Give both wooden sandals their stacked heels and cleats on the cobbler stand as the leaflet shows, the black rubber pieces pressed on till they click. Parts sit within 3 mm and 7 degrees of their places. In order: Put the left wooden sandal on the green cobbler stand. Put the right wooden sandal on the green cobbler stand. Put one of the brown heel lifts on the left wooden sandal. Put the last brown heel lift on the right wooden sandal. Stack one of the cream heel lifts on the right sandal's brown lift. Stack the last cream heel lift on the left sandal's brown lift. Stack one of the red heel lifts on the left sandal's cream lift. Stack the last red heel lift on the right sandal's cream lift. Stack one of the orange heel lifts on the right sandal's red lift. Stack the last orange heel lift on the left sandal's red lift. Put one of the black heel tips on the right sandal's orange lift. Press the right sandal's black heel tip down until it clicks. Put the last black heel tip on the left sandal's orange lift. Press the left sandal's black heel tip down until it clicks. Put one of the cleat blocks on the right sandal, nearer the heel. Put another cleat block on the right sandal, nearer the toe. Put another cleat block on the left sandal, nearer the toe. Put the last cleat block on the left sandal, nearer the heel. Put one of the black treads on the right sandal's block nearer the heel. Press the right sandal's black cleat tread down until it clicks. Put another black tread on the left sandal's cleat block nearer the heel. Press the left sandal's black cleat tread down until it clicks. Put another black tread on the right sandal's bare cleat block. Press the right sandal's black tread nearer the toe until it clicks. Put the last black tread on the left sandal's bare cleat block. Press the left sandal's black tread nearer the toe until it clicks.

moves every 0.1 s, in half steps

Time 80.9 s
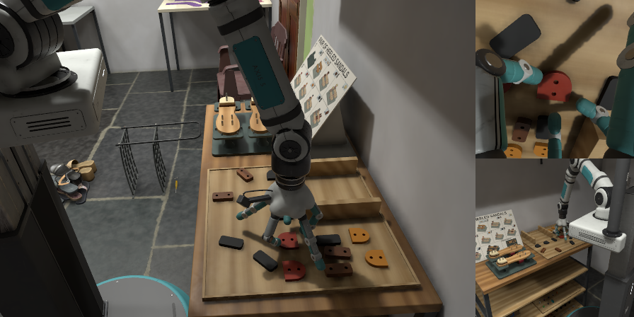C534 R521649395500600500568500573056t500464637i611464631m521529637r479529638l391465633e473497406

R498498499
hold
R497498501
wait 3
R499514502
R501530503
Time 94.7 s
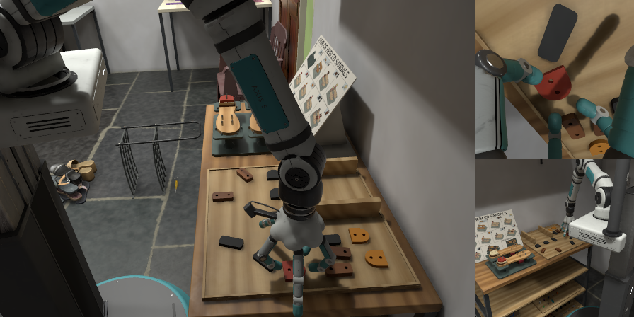C534 R523650375500600500598500521055t500465637i613463629m521529637r479529637l387464629e472501394

R499528502
R499530502
R497524501t500502498m499499498r501499498
R498514499t500506495m497496495r502496495
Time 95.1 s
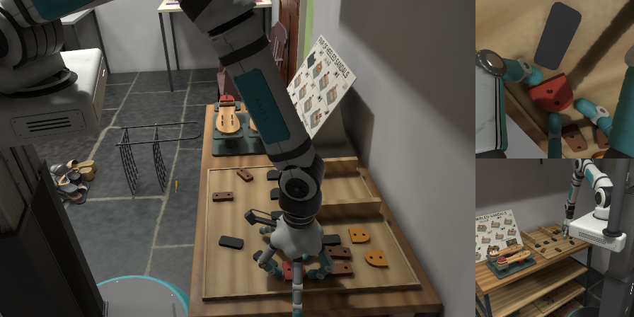C534 R523655375500600500598500521055t500465637i613463629m521529637r479529637l387464629e474505393

R497510501t500505496m497496496r502496496
Rt500502498m497496498r502496498
Rm498496499r503497499
Rt500500501m497496500r503496500
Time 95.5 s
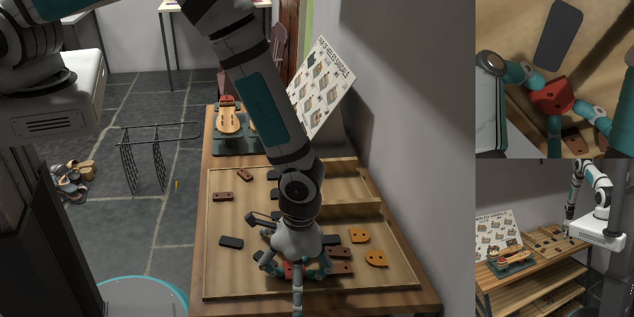C534 R523656375500600500598500521045t500469632i613463629m518525633r482525633l387464629e474506393

Rt500498502m500499500r501500500
Rt500501501i498501502m499499499r501499499l502500502
R497500501t500502500i494502505l506502505
R497492501m497497499r502497499
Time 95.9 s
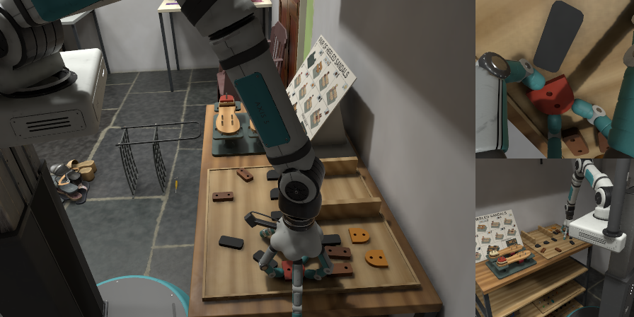C534 R523656375500600500598500521043t500469633i609465632m517523632r483523632l391465633e474506393

R497484501t500503499i494502505l506502505
R497474501t500503498i494502505m498498499l506502505
R498470499i494502505l506502505
R500478500i494502504l506502504
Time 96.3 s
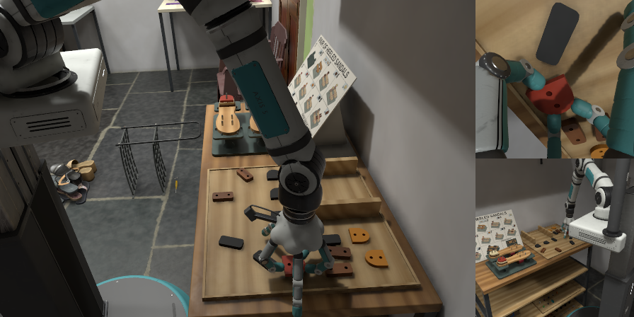C534 R523652375500600500598500521042t500469633i603466637m517523633r483523633l397467637e473503394

R497492501i494502504l504501503
Ri495502503l503501502
Ri495502503l503501502
R497496501i496501502l501500501
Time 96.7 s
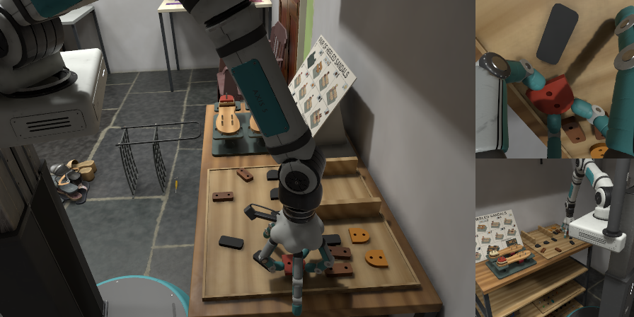C534 R523651375500600500598500521042t500469633i596469642m517523633r483523633l402468641e472502394

R499482506
R497466517500496500500
R497452545500488500500i499500501l497499498
R493446575500480500500
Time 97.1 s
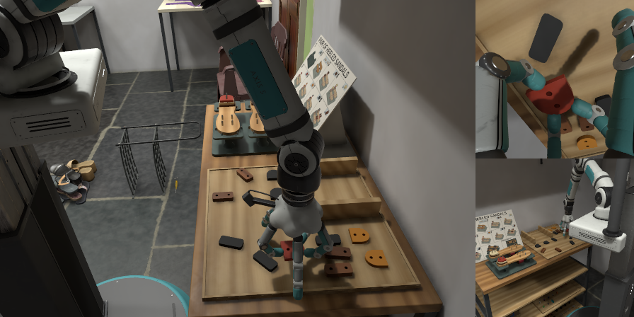C534 R523644381500600500596500526042t500469633i594469643m517523633r483523633l400467640e471497397

R492446600500474500500
R491452613500472500500
R488458621500470500500
R489464624500468500500
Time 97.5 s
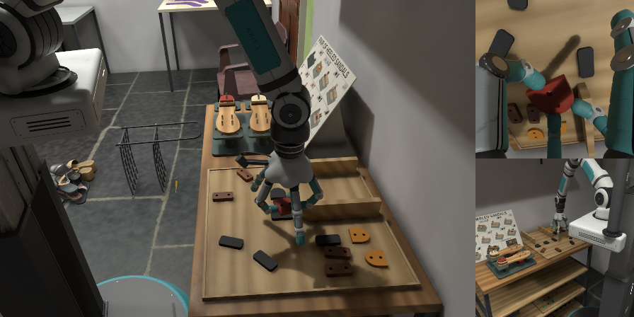C534 R521634406500600500589500546042t500469633i594469643m517523633r483523633l398467639e468486411

R489470624502468501500
R490472622502468501500
R490476622502468501500
R491478625502468501500
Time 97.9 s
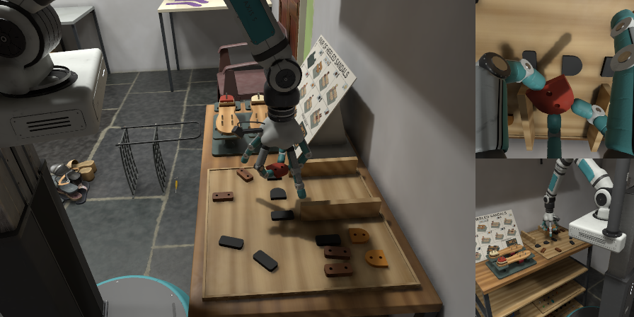C534 R520629429500600500577500564042t500469633i594469643m517523633r483523633l398467639e465481426

R491480625502468501500
R491480625501468498500
R489482624501468498500
R489484624502468501500
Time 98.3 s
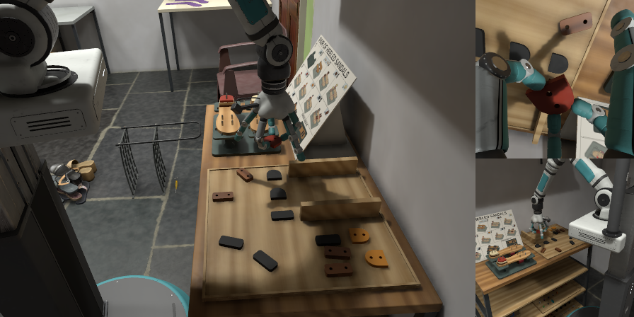C534 R518625460500600499557500582042t500469633i594469643m517523633r483523633l398467639e461480441

R491486625502466501500
R491486625502466501500
R489488624502468501500
R489490624503468499500
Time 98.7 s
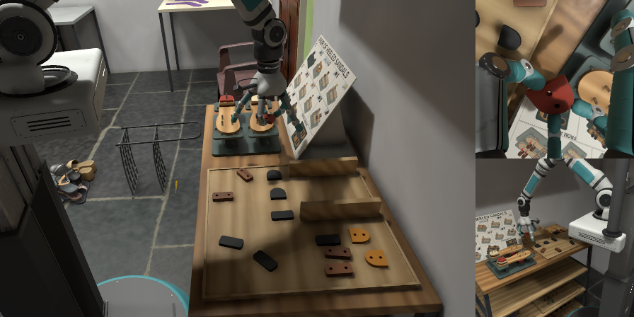C534 R517623487500600499535501594042t500469633i594469643m517523633r483523633l398467639e458482454

R489492624503468499500
R492492623502468501500
R492496623502468501500
R489498624501466498500
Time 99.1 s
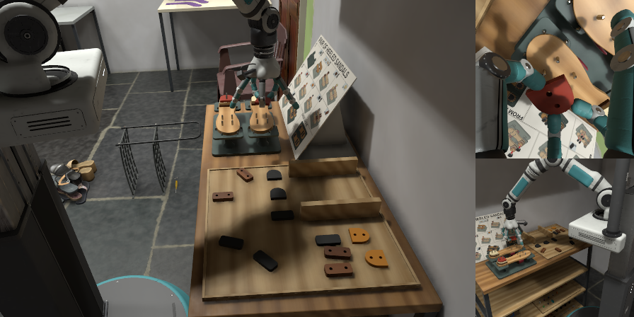C534 R516622514500600499512501599042t500469633i594469643m517523633r483523633l398467639e456489467

R489502624501466498500
R490504622502468501500
R491510613502472501500
R491516597503474499500
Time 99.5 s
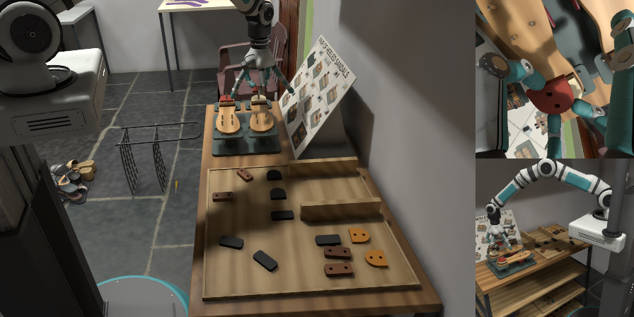C534 R514624540500600499489501599042t500469633i594469643m517523633r483523633l398467639e455502479

R492522568503482499500
R496522537503490499500
R499512513
R499502502501498498500t500503498r501497499
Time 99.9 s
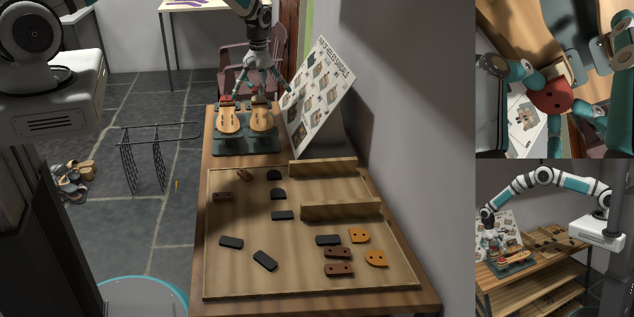C534 R514628548500600500482500598042t500469633i594469643m517523633r483523633l398467639e455511484

hold
hold
hold
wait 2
R499496495
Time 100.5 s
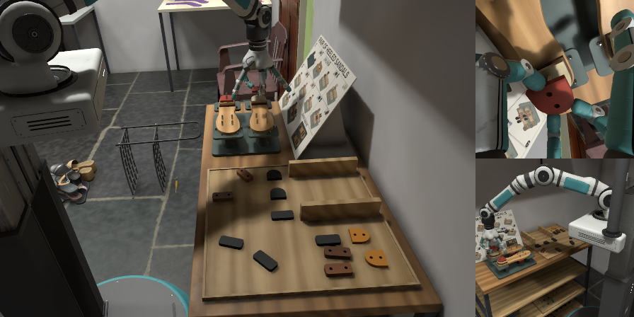C534 R514628548500600500481500598042t500469632i594469643m517523633r482523633l398467639e454511485

hold
hold
hold
R499504497
R498512496
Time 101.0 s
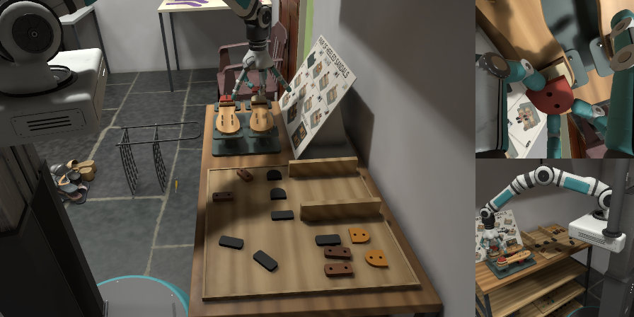C534 R514629548500600500481500598042t500469632i594469643m517523633r482523633l398467639e454511484

R498514496500498500500
R498512499m500498499r502497498
R498506499
hold
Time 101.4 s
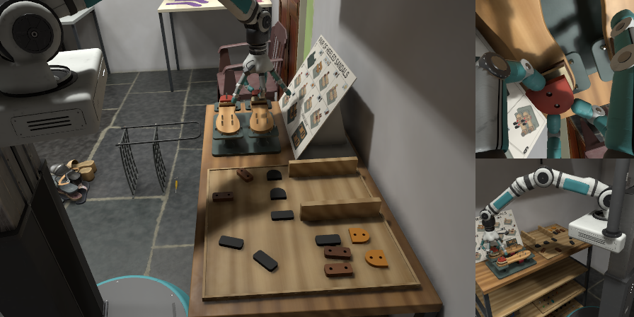C534 R514632548500600500481500598042t500469632i594469643m517523633r482522633l398467639e455513485

hold
R499506497
R499514497
R498518496
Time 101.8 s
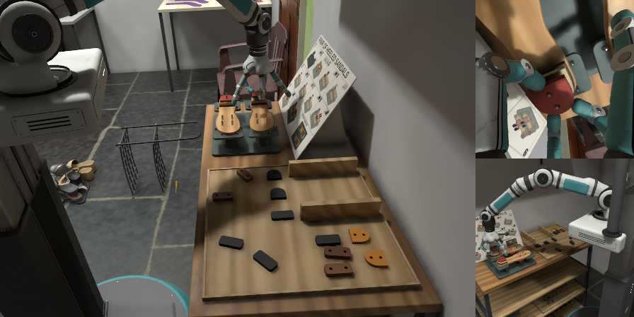C534 R514633548500600500481500598042t500469632i594469643m518523633r482523633l398467639e455514485

R498512496
R499506497
hold
hold
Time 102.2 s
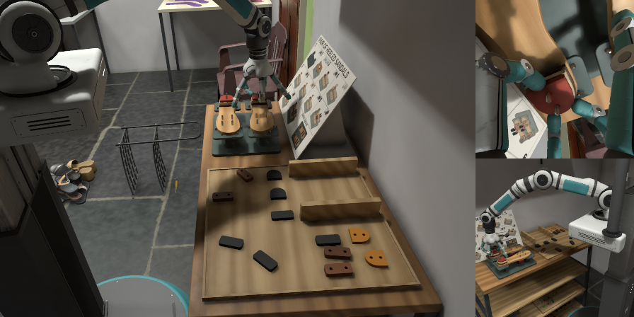C534 R514635548500600500481500598042t500469632i594469643m518522632r483522632l398467639e455515485

Rt500502499m499499500r501498499
Rt500501500m499500500r500499500
Rt500500501m500501500r499500500
Rt500499501r499501500
Rm501501500
Rt500499502m501501500r499501500
Rt500497504m502502501r498502501
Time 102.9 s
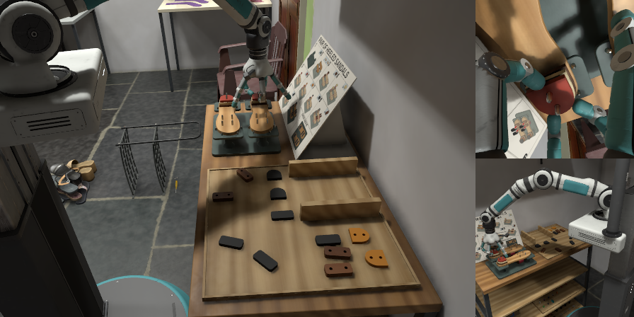C534 R514635547500600500481500598044t500469633i594469643m518524632r482524632l398467639e455515485

Rt500495504r498503501
Rt500495504r499502501
R498500496t500496502r500501500
Rt500496501
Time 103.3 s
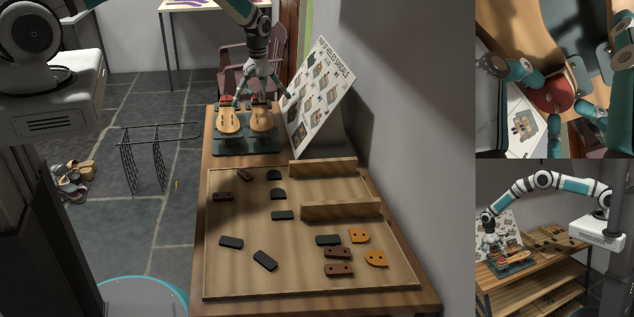C534 R514635548500600500481501598049t500468634i594469643m520525633r480526633l398467639e455515486

Rt500497499
Rt500501499i509497494m501502503r499502503l495498496
R498496499t500502499i512496492l492497493
Rt500501500i513496491m501502502l492498493
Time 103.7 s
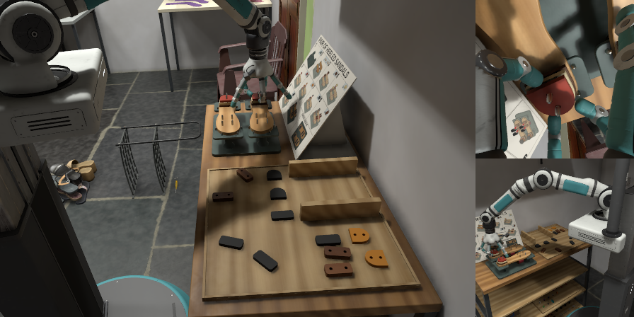C534 R514635547500600500481500598052t500465634i598468641m520526635r480527635l396466637e455515485

Ri511497491m500501500l493498494
Rt500500501i508498493l493498494
R499496497l494498494
R499494497t500499502l497499497
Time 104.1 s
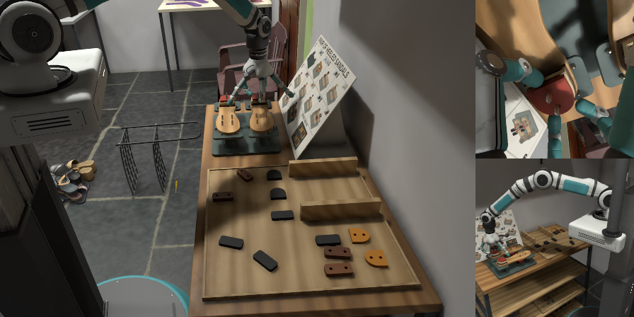C534 R514635548500600500481500598053t500466635i611464630m521528636r479528636l389464631e455515485

hold
R498494496i501499499
R498494496l497499497
R497490498
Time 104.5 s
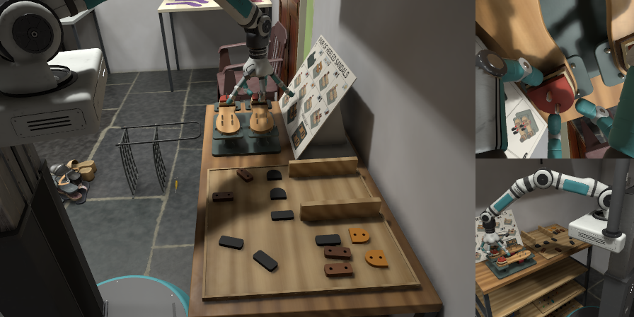C534 R514635547500600500481500598053t500465636i613463629m521528636r479528636l389464631e455515485

R494478494500502500500
R490464485t500501499l498499498
R487450460500506500500r501499499l497499497
R484442432500512500500m499500499l498499498
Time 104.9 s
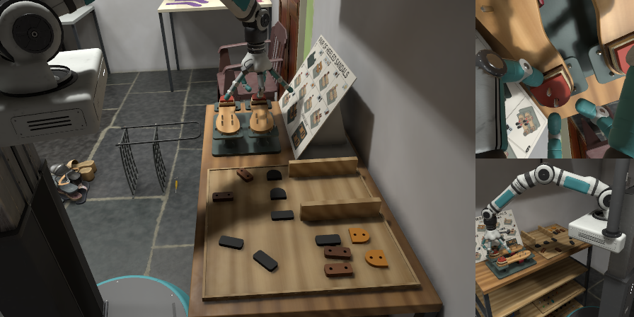C534 R512628544500600500483500599053t500466635i613463629m521528636r479528636l388464630e454506483

R490446403500518500500
R499460385500522500500l499500499
R506472376499524502500
R514482375499524502500
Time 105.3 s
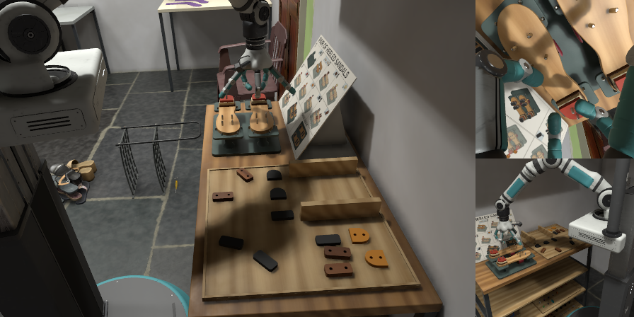C534 R511620525501600500496500600052t500466635i613463629m520528635r480527635l388463630e453489471

R519488374499524502500
R524492374500522500500
R528496375500522500500l498499498
R532502377497524501500
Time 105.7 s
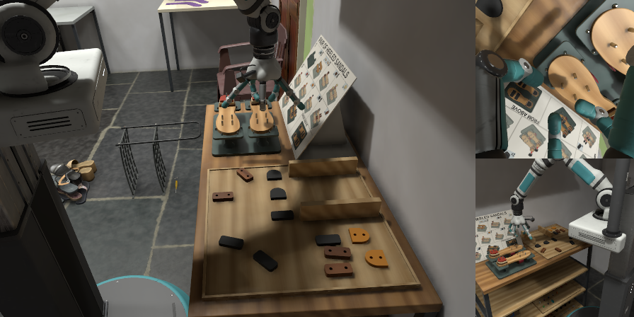C534 R516618495500600501515499599052t500466635i613463629m520528635r480527635l389464631e455481458

R535504379497524501500
R538506378498522499500
R539508379500522500500
R543510381500522500500
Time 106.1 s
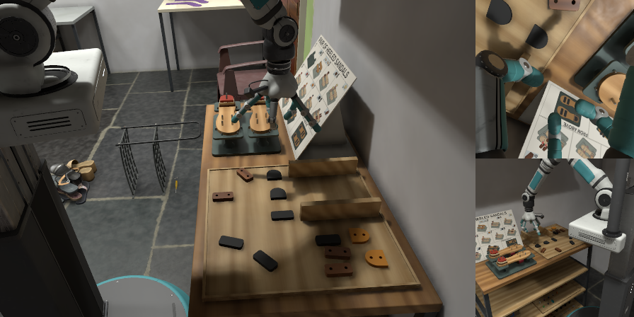C534 R524620469500600500532500595052t500466635i613463629m520528635r480527635l387463629e460480446

R545512382498522499500
R547514382498522499500
R548518384498522499500
R550518385500522500500
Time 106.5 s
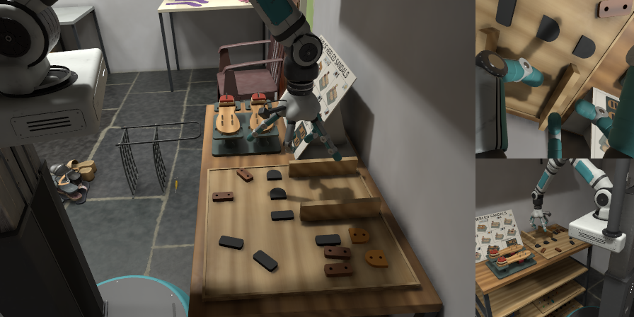C534 R534623444500600500547500588052t500466635i613463629m520528635r480527635l387463629e467484433

R551520386500522500500
R553522387498522499500
R554526390498522499500
R556528391498522499500
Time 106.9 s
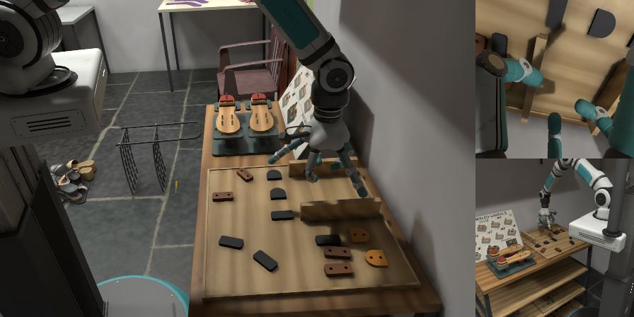C534 R545628420499600500561500579052t500466635i613463629m520528635r480527635l387463629e473493421

R557530392498520499500
R558534395499520497500
R557540397499520497500
R557544401498518499500
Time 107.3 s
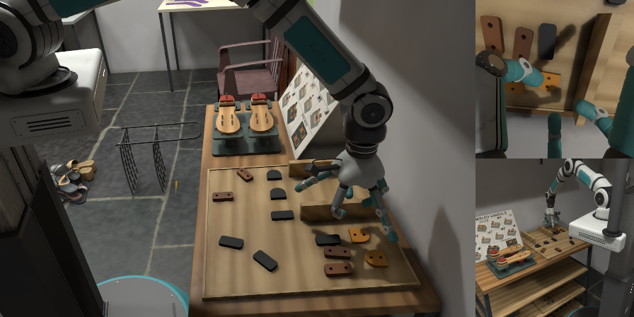C534 R556635400500600500571500570052t500466635i613463629m520528635r480527635l387463629e479509409

R551550414498516499500
R541554431499514497500
R524550456499510497500
R511538478
